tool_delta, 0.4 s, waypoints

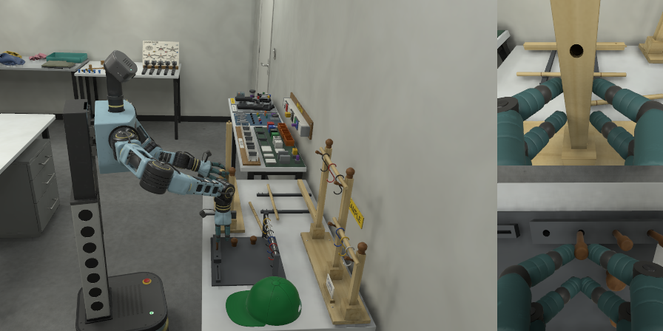R -59 983 1437, 0 100 0, -10 0 100, 8, tips 19 -11 130, 19 13 130, -19 6 130, -19 -5 130. L -68 884 1815, 94 34 11, 11 2 -99, 23, tips 19 17 130, 19 -22 131, -19 -21 131, -19 18 131. Base. Camera 1060, 2 42 91, 100 -5 0

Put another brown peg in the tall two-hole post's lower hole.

R533580358507486514492t500507498i500489496m500490495r500510495 L507480464450502511524t500514500i500490500m500491500r500514500 B500500500
